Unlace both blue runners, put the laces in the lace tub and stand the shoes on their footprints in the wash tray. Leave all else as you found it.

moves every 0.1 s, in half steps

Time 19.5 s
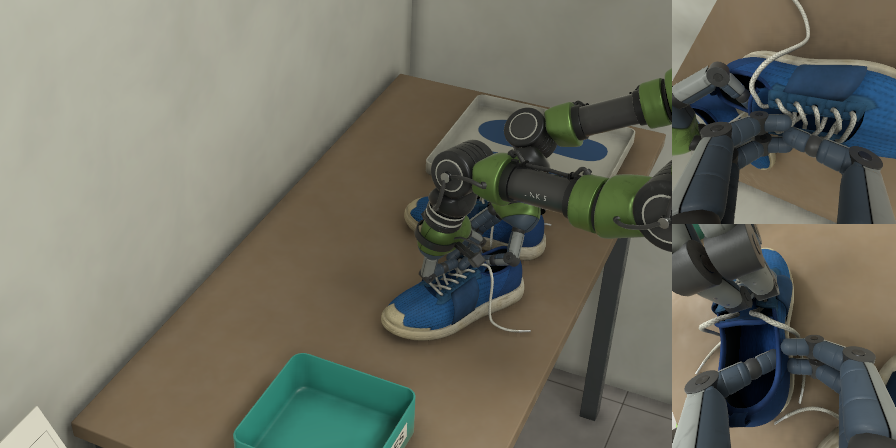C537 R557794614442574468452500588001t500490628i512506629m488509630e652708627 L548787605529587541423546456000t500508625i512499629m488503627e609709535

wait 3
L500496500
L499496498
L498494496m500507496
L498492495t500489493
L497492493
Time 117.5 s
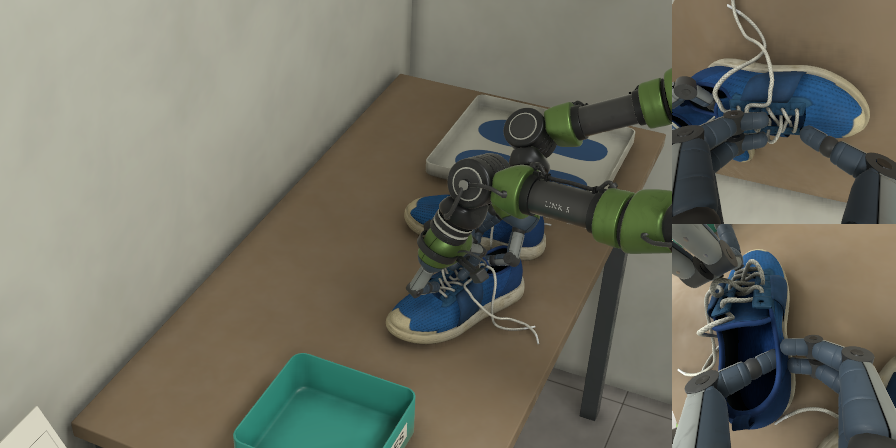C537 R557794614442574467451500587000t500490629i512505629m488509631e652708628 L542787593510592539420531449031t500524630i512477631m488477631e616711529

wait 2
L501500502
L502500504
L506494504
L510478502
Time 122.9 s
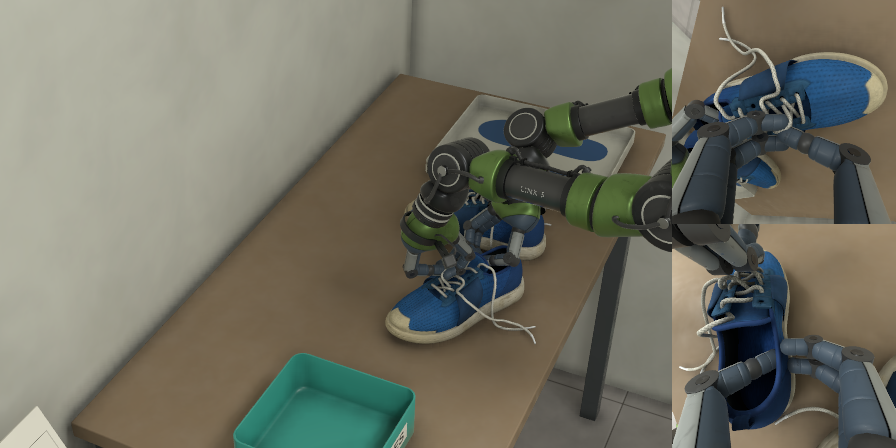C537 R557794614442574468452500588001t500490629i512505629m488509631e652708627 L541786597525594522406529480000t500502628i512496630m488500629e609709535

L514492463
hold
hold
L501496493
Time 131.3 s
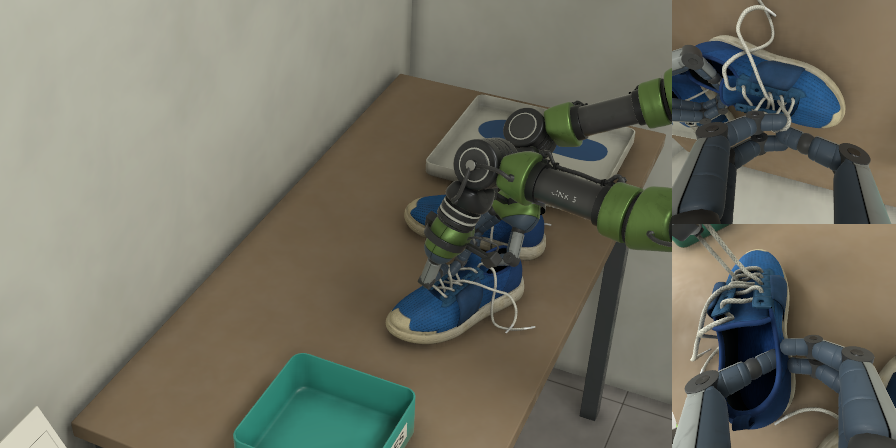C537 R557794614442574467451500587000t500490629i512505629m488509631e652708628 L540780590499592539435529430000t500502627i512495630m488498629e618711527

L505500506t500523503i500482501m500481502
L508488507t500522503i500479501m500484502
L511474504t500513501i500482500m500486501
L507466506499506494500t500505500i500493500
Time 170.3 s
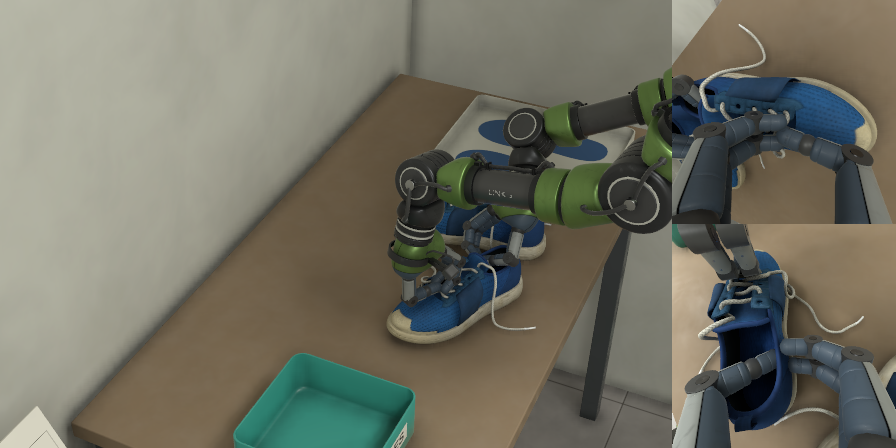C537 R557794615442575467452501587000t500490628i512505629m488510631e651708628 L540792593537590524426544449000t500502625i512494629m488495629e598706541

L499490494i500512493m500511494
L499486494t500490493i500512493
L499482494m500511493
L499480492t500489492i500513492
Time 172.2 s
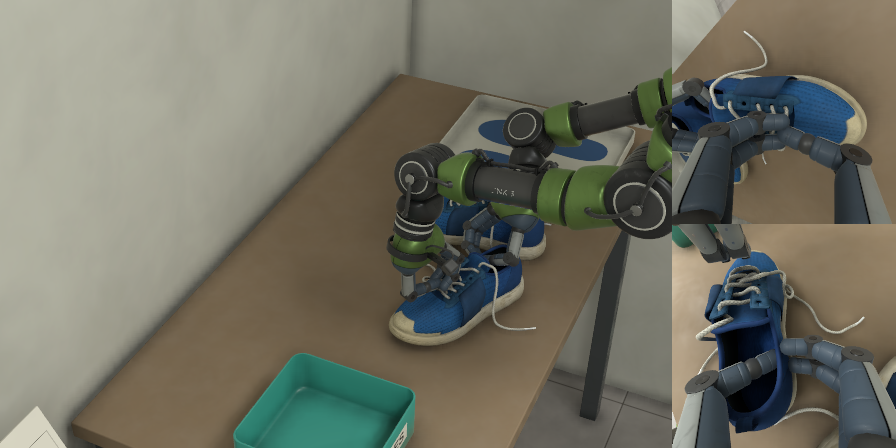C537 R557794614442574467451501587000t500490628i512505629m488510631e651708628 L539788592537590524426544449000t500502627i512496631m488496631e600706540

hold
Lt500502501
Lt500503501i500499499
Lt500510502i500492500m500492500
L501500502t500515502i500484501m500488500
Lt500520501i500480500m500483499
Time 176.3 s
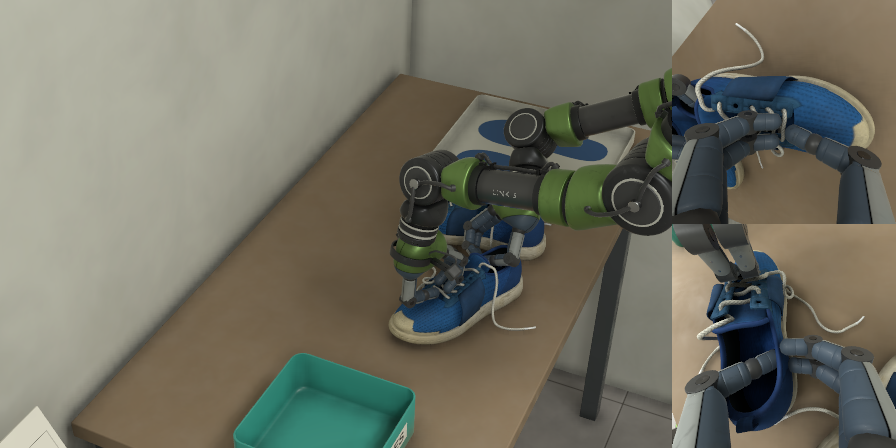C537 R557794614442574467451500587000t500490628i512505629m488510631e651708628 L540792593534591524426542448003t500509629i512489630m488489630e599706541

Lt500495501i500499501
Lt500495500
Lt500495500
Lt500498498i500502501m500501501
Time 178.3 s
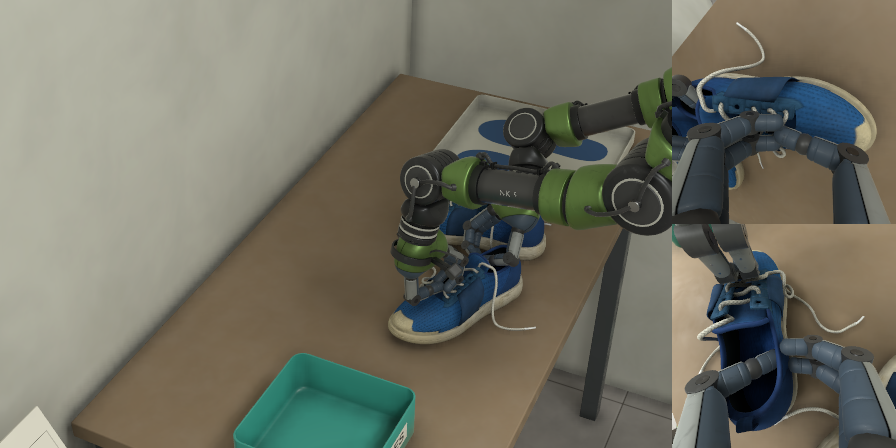C537 R557794615442575467452501588001t500490628i512505629m488510631e651708628 L540792594534591524426542448000t500499626i512491629m488491628e599706541

L500502496503496503500
L501500493506496504500
L501498493509494505500
L500496491510494507500t500489491i500512494m500510495
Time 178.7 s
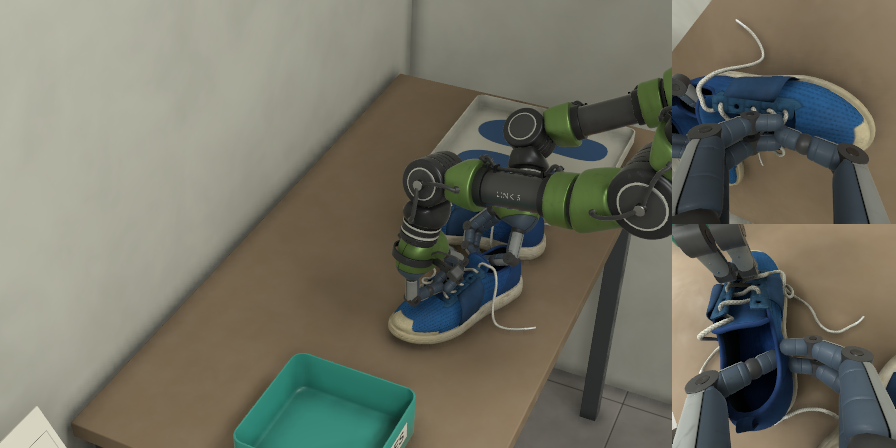C537 R557794615442575467452501588001t500490628i512505629m488510631e651708628 L540792593532591526426542447000t500499626i512491629m488492629e601707539

L502494490512494508500
L504494489514492511500i500512494
L506492489517492512500m500510494
L507492486520490515500i500512494
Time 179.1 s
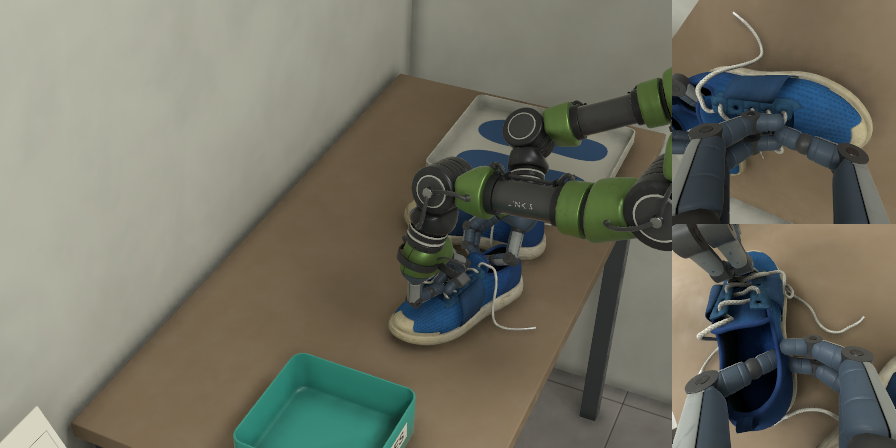C537 R557794615442574467451501587000t500490628i512505629m488510631e651708628 L540791592526590534426541447000t500500626i512491629m488492629e606709535

L508492483523488516500m500511494
L508492483523486516500
L510494484522488514500t500488490i500513493
L508496488516490510500
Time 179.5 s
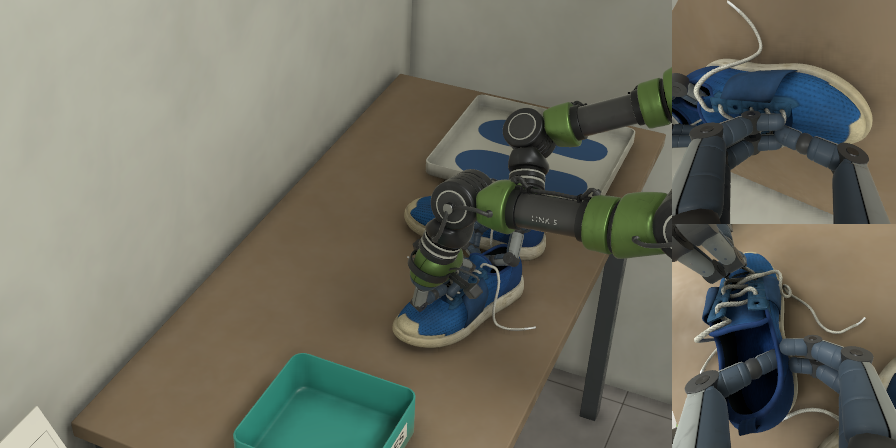C537 R557794614442574467451501587000t500490628i512505629m488510631e651708628 L541791591517588545426541447000t500500627i512492630m488493630e614710529

Lt500487490
hold
Rm500485490 Lm500511493
hold
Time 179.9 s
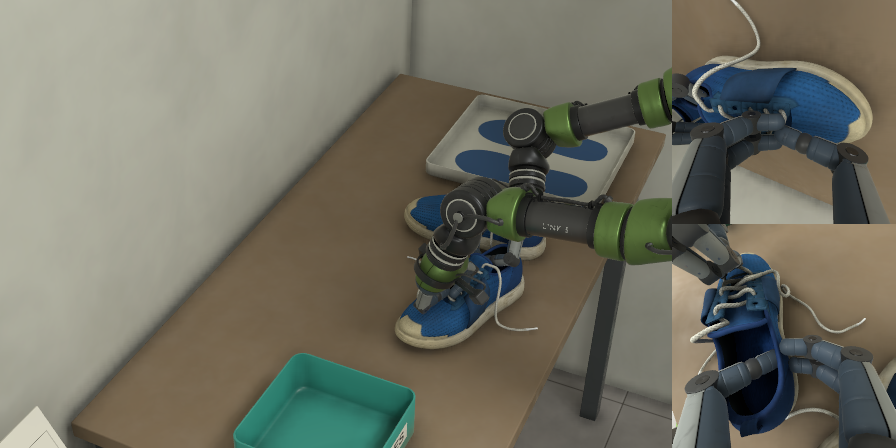C537 R557794614442574467451500587000t500490628i512505629m488510631e651708628 L541791590513586550426542447000t500500627i512492630m488493630e617711527

hold
Lt500489491i500511494m500509494
Lt500502497i500501497m500500497
Lt500515501i500489500m500488500
Lt500525502i500484500
L500498500t500524503i500483502m500484502
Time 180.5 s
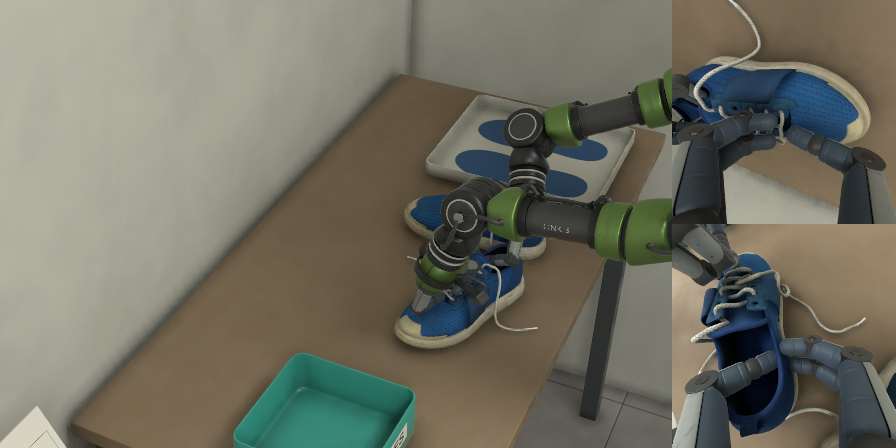C537 R557794614442574467451500587000t500490628i512505629m488510631e651708628 L541790590513586550426542447016t500516628i512482630m488484630e617711527

hold
Li500495501
Lt500502500i500499500m500497500
hold
L502500504
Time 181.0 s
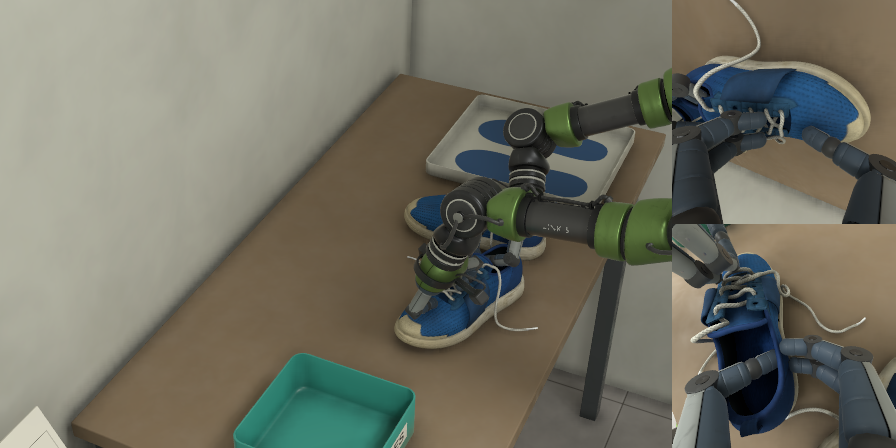C537 R557794614442574467451500587000t500490628i512505629m488510631e651708628 L541790590513586550426542447034t500526629i512475631m488475631e617711527

L503492503
L507478501
L505464496497502499500
L496456495492504493500
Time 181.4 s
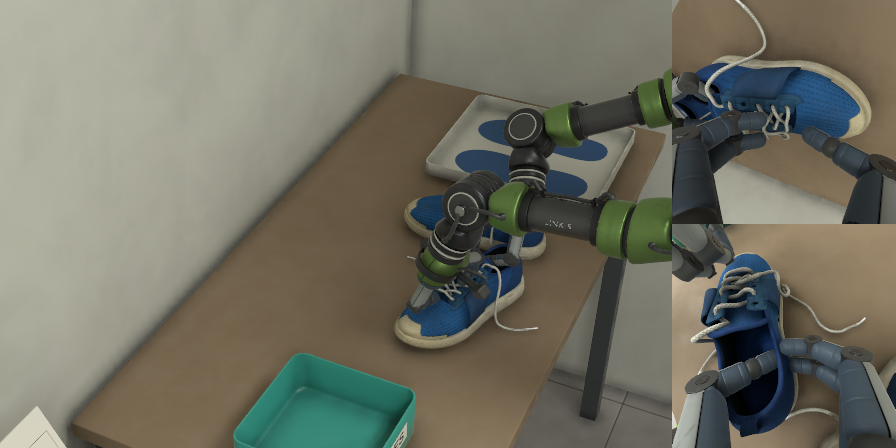C537 R557794614442574467451500587000t500490628i512505629m488510631e651708628 L542787590513586549426542447034t500526629i512475630m488475631e618711527

L482458499486506484500
L467466510479506477500
L455472518473508470500
L451476522470510467500
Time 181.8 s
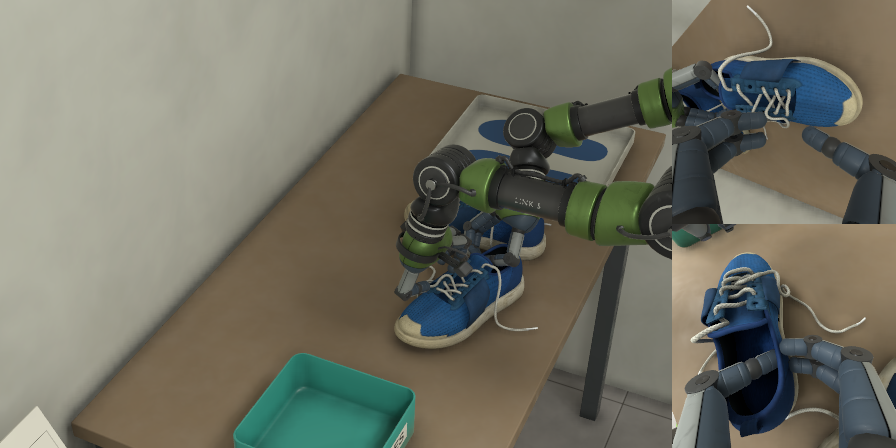C537 R557794614442574467451500587000t500490628i512505629m488510631e651708628 L537782591526589539430545445034t500526629i512475630m488475631e609709532

L457480522473510470500
L473484514
hold
L498496501
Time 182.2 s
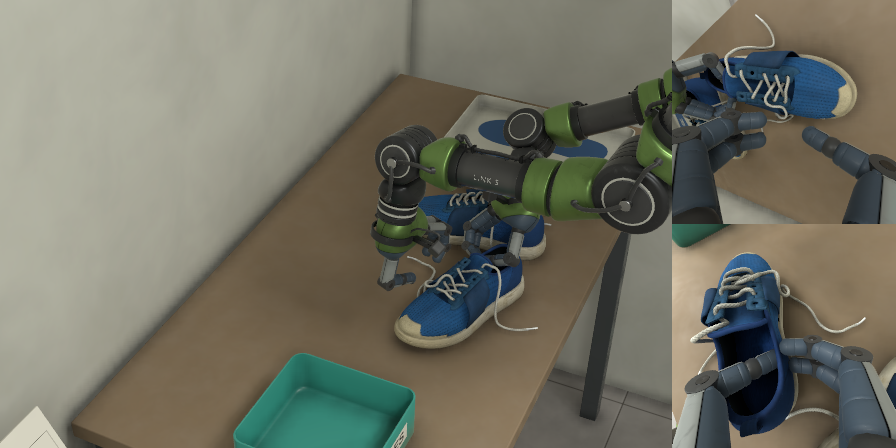C537 R557794614442574467451500587000t500490628i512505629m488510631e652708628 L533780593536588529432547443034t500526629i512475630m488475631e596705541

L500498500
hold
L503498501
L526490510
L556478521
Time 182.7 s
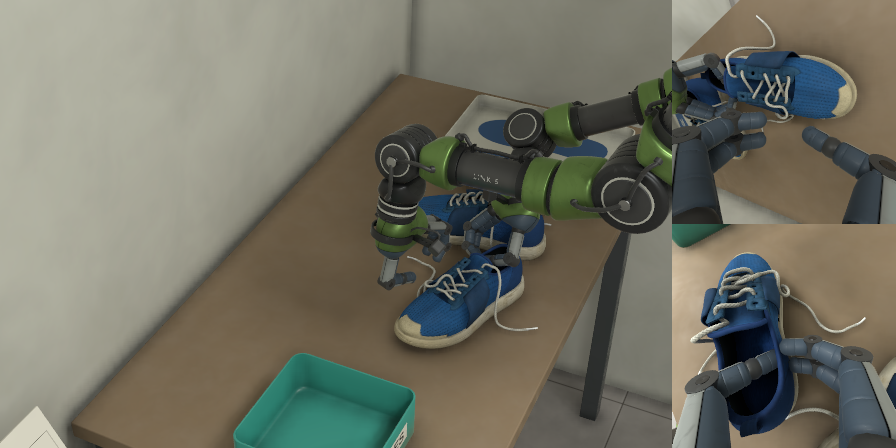C537 R557794614442574467451500587000t500490628i512505629m488510631e652708628 L533779593536588529432547443034t500526629i512475630m488475631e596705541

L581470529
L590466534500502500500
L571474525
hold
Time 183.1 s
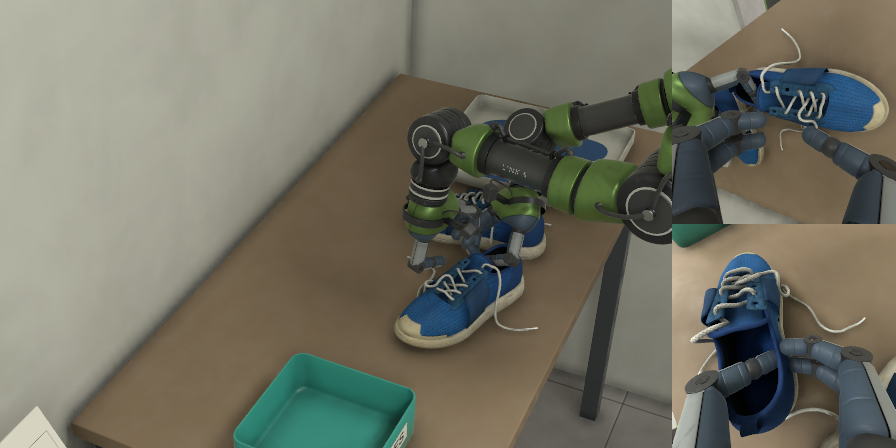C537 R557794614442574467451500587000t500490628i512505629m488510631e652708628 L546775598536589529432546443034t500526629i512475630m488475631e605708538

hold
L505498502502500499500
hold
hold
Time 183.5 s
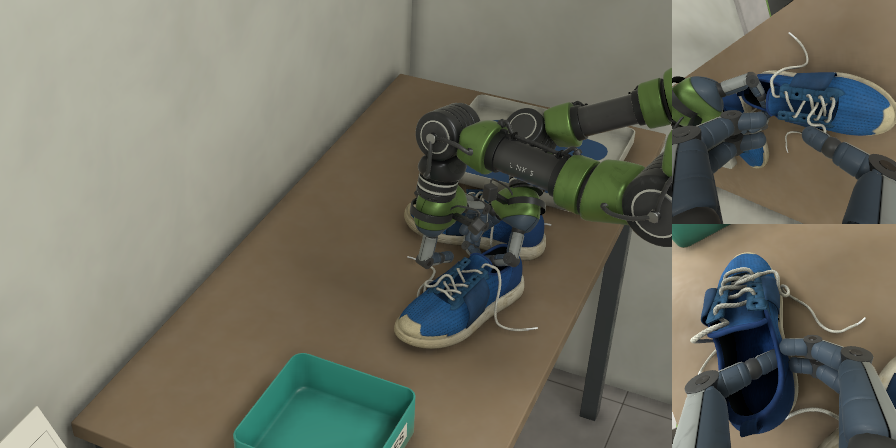C537 R557794614442574467451500587000t500490628i512505629m488510631e652708628 L548774598536588529432547443034t500526629i512475630m488475631e606708537

hold
L506514499490506493500t500493500i500507500m500507500
L513530501478514486500t500489500i500512500m500512500
L518542501471518480500t500489500
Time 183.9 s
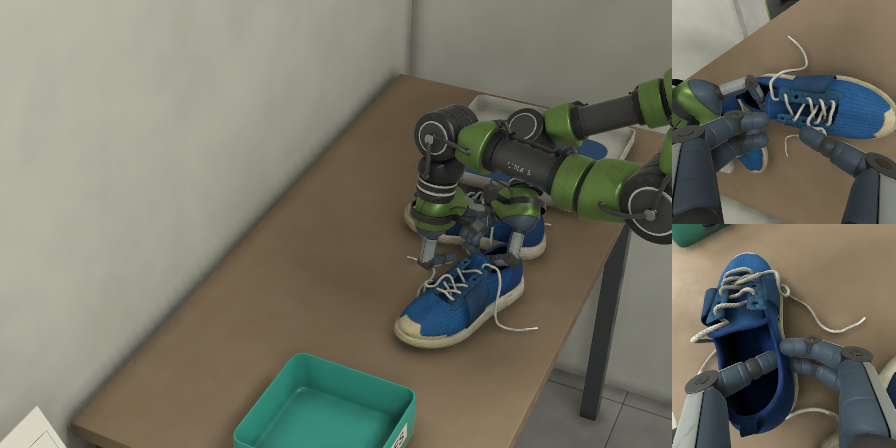C537 R557794614442574467451500587000t500490628i512505629m488510631e651708628 L548776598540588525432546443025t500521629i512480631m488480631e604708539

L520546500470520478500t500496499i500503499m500503499
L522544499477516482500t500498500i500502500m500503500
L524542500483512488500t500496498i500503499m500503499
L524538500t500490495i500508497m500508497
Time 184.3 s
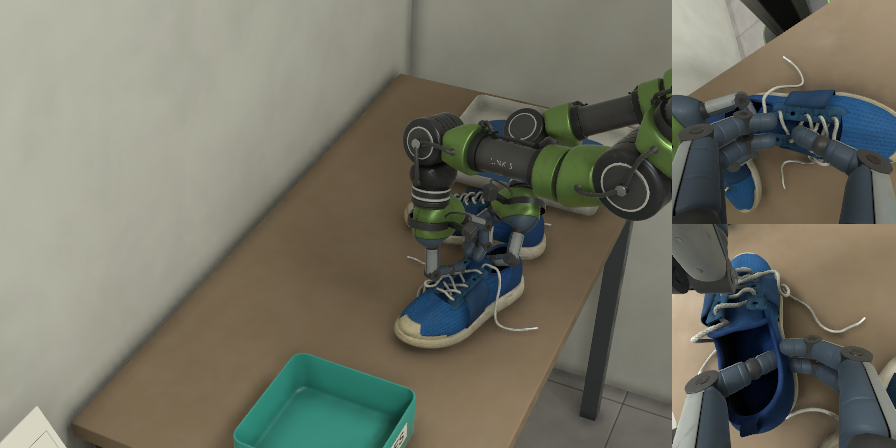C537 R557794614442574467451500587000t500490628i512505629m488510631e652708628 L552783598550586508431546443013t500516629i512485630m488486630e597704547

L522536501495502498500t500499500i500501500m500501500
L518526501t500495498i500505498m500505498
Lt500504504i500497502m500497502
hold
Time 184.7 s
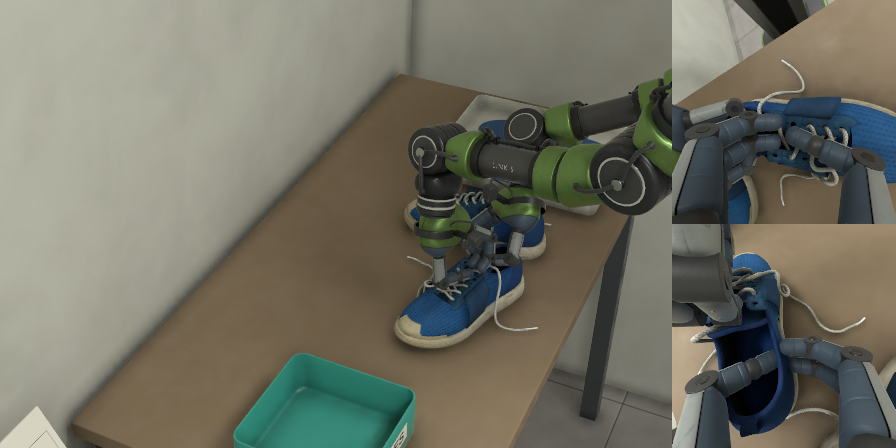C537 R557794614442574467451500587000t500490628i512505629m488510631e652708628 L554787598551586506431545443003t500510626i512490629m488490629e597704548

Lt500505505i500497502
Lt500506505
Lt500507505
Lt500499503i500505500m500505500
hold
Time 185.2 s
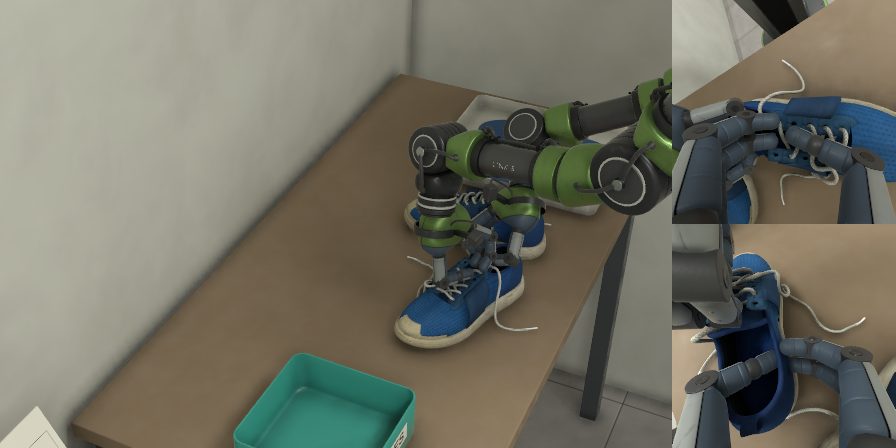C537 R557794614442574467451500587000t500490628i512505629m488510631e651708628 L554787598551586506431545443005t500510627i512488631m488488631e597704548

Lt500498503i500505500m500505500
Lt500498502i500505500m500505500
Lt500498502i500505500m500505500
Lt500503502i500505500m500505500
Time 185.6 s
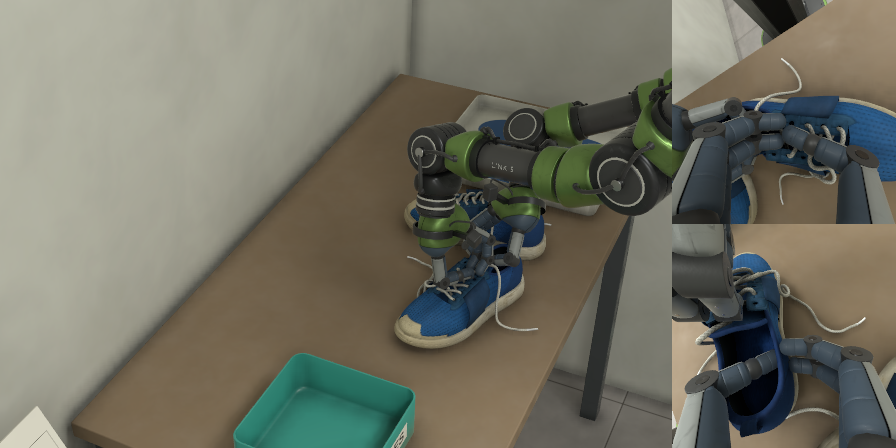C537 R557794614442574467451500587000t500490628i512505629m488510631e652708628 L554787598551586506431545443000t500507628i512494631m488494631e597704548

Li500505500m500505500
Lt500500501i500501499m500501499
L507504501t500498500i500502498m500502498
L506502499t500497500
hold
L506500499
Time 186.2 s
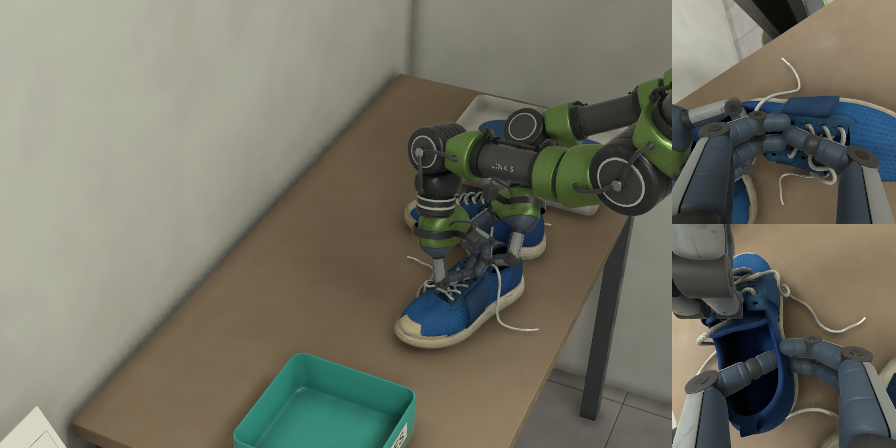C537 R557794614442574467451500587000t500490628i512505629m488510631e652708628 L554787598551586506431545443000t500507627i512497630m488497630e597704548

hold
Lt500497499m500502499
Lt500497499
Li500503498m500503498
Lt500497499
L500500500t500496499m500504498
L499498498t500496498i500504498
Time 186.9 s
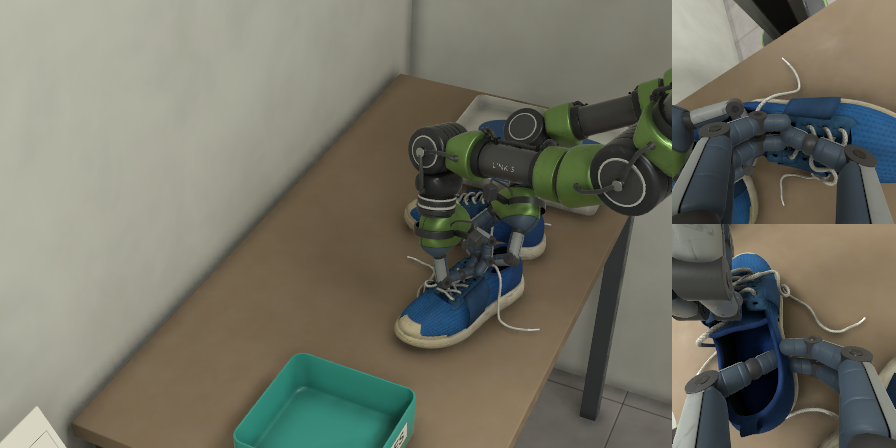C537 R557794614442574467451500587000t500490628i512505629m488510631e652708628 L554787598551586506431545443000t500505627i512497630m488497630e597704548

L497496499t500496498
L495494498t500495497i500505497m500505497
L493494499t500494497m500506497
L491492500i500505497m500506496
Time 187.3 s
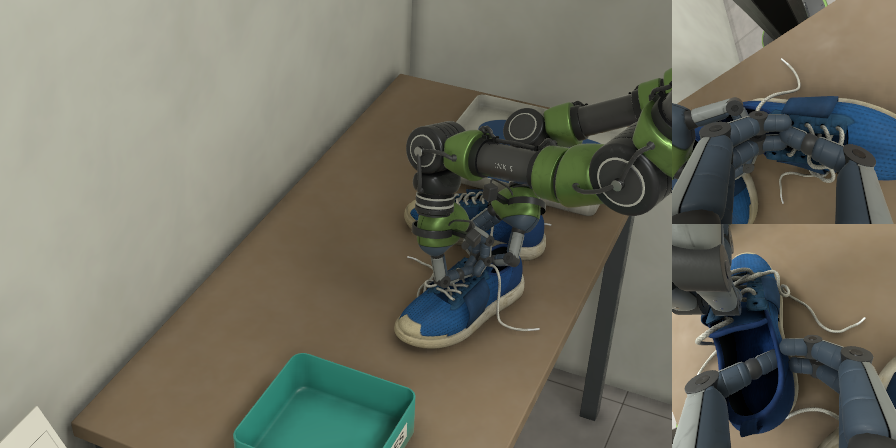C537 R557794614442574467451500587000t500490628i512505629m488510631e652708628 L554786598551586506431545443000t500504627i512498630m488497630e597704548

L488492503t500494496i500506497m500507496
L485490505t500493496
L481490506t500493495i500507496m500508495
L479490507t500492495
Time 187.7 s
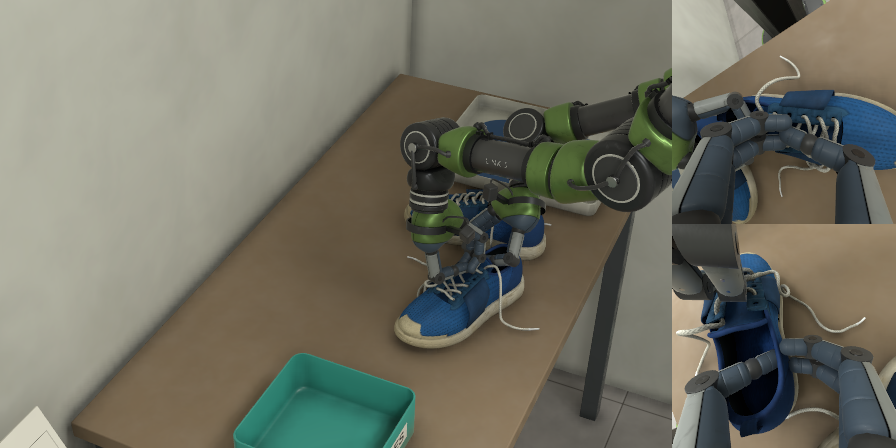C537 R557794614442574467451500587000t500490628i512505629m488510631e652708628 L551785598551586506431545443000t500504627i512499630m488497630e595703549

L476490511m500509495
L479490512t500491494i500507495
L484492509i500508495m500510494
Lt500490494
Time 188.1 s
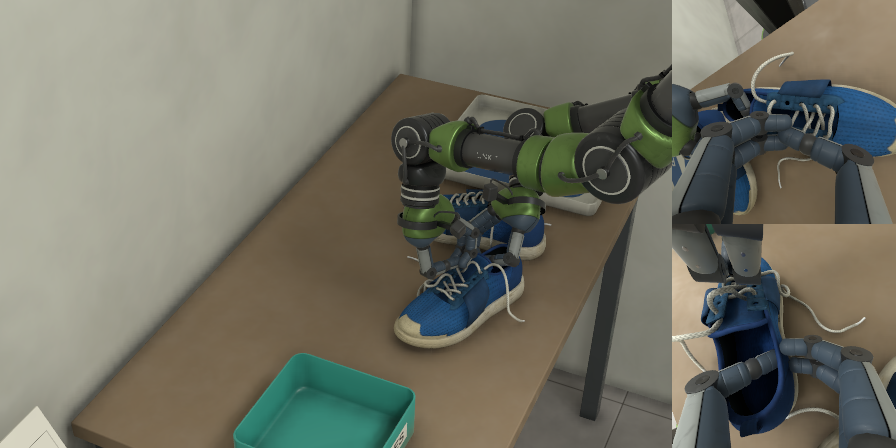C537 R557794614442574467451500587000t500490628i512505629m488510631e652708628 L548784600551586506431545443000t500503627i512499629m488498630e592701551

Lt500491494i500509495m500509494
Lt500490493i500509494m500509494
Lt500490493i500510494m500510494
Lt500500501i500499500m500500499
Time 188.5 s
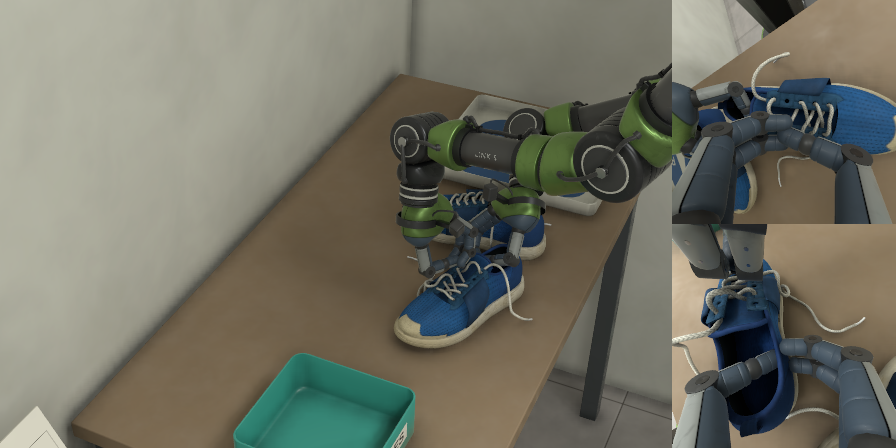C537 R557794614442574467451500587000t500490628i512505629m488510631e652708628 L548783600551586506431545443000t500502626i512499629m488499630e592701552

Lm500499500
hold
Lt500497499i500503498m500503498
Lt500498499i500503498m500502498
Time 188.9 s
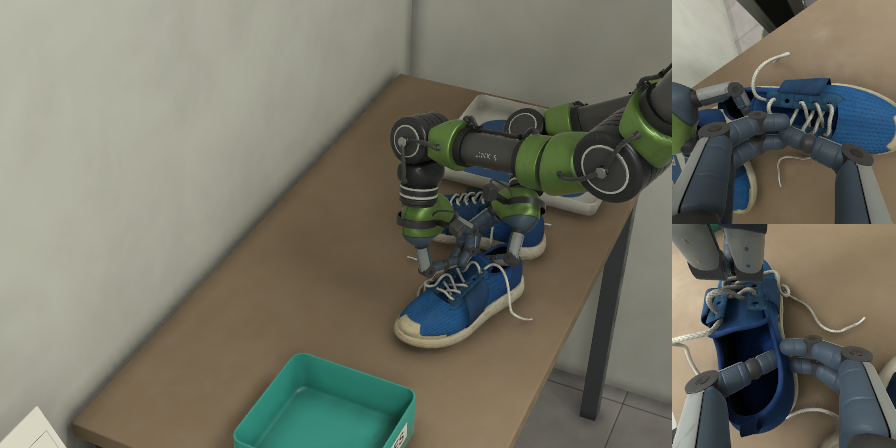C537 R557794614442574467451500587000t500490628i512505629m488510631e652708628 L548783600551586506431545443000t500504628i512496631m488496631e592701551

Lt500499500i500501499m500501499
Lt500502501i500499500m500499500
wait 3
Li500501499m500501499
hold
L502500499t500504501i500497500m500496500
Lt500514502i500488501m500488501
Lt500516501i500485500m500486500
Lt500518501i500483500m500483500
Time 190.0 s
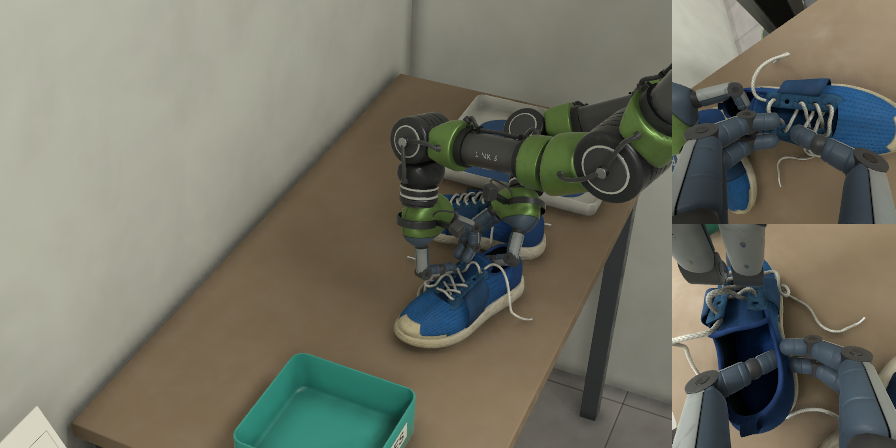C537 R557794614442574467451500587000t500490628i512505629m488510631e652708628 L548784600551586506431545443015t500517630i512485631m488486631e592701551

Lt500511500i500487500m500487500
Li500492500
Lm500496500
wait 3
L503500501
L505498502
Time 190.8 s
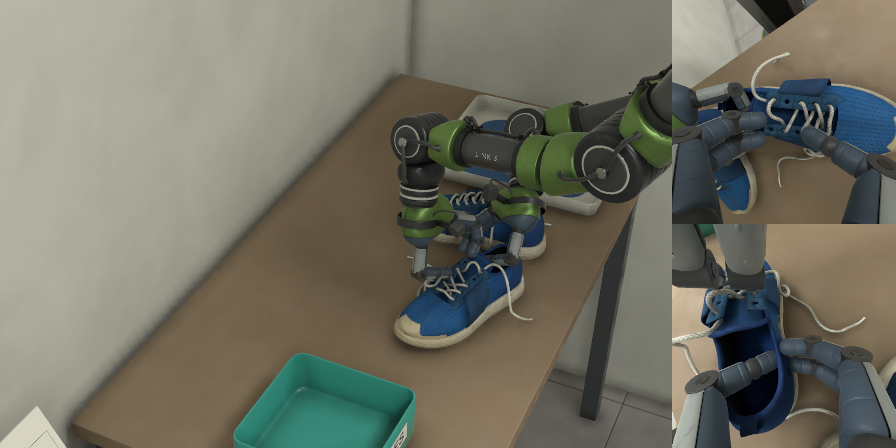C537 R557794614442574467451500587000t500490628i512505629m488510631e652708628 L548784600551586506431545443034t500526630i512475631m488475631e592701551

L504488505
L502474505
L498462505503498503500
L494458501510496507500
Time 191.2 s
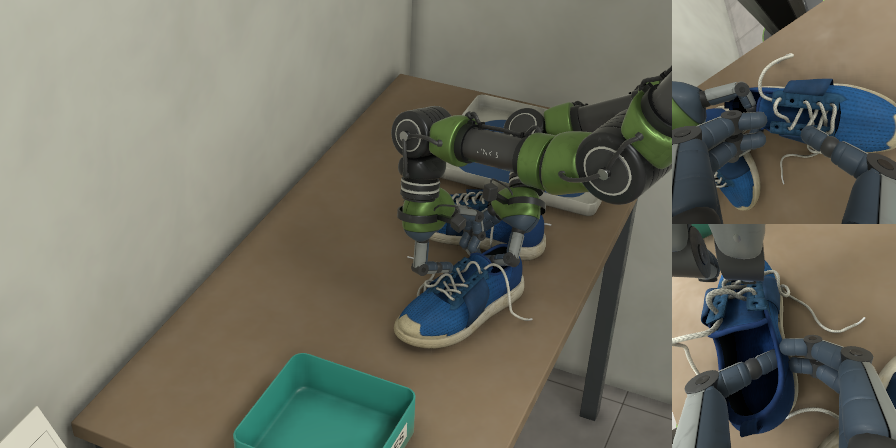C537 R557794614442574467451500587000t500490628i512505629m488510631e652708628 L548781601551586506431545443034t500526630i512475631m488475631e593701551

L495464494516492510500
L497472488522488514500
L502478484528484518500
L503482483529482520500
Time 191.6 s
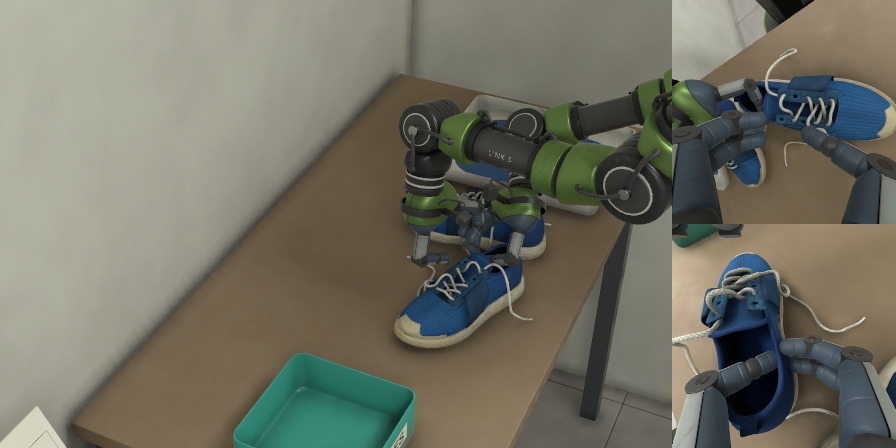C537 R557794614442574467451500587000t500490628i512505629m488510631e652708628 L547776600544588518431546444034t500526630i512475631m488475631e599705544

L505486487523486516500
hold
hold
hold
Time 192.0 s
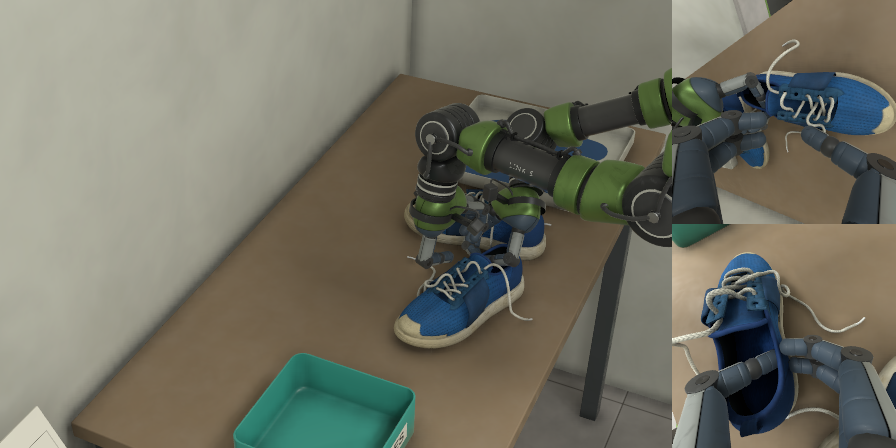C537 R557794614442574467451500587000t500490628i512505629m488510631e651708628 L547774598536588529431547444034t500526630i512475631m488475631e606708537

hold
hold
L513508499488510503500t500495500i500505500m500505500
L523516496476518506500
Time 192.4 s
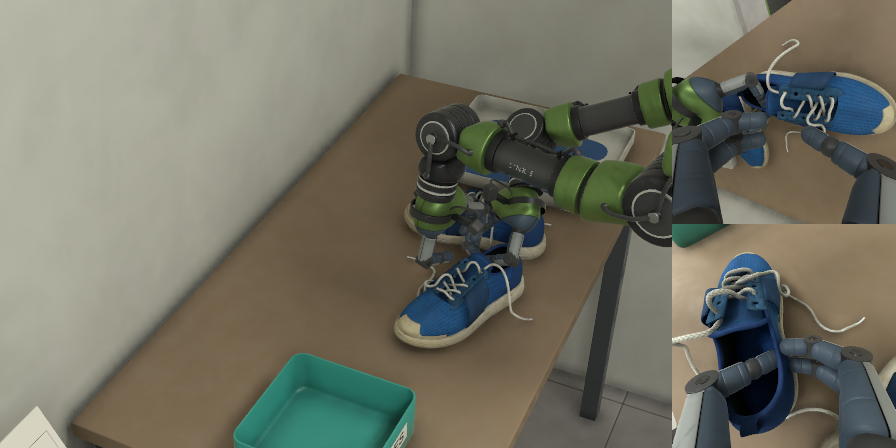C537 R557794614442574467451500587000t500490628i512505629m488510631e652708628 L548774598536589528431546444032t500525630i512476631m488476631e606708538

L531524497467524508500t500495500i500505500m500505500
L533526496465526509500t500495500i500505500m500506500
L530530498470522507500t500495500i500505500m500505500
L528534498478516505500t500497499i500502499m500502499
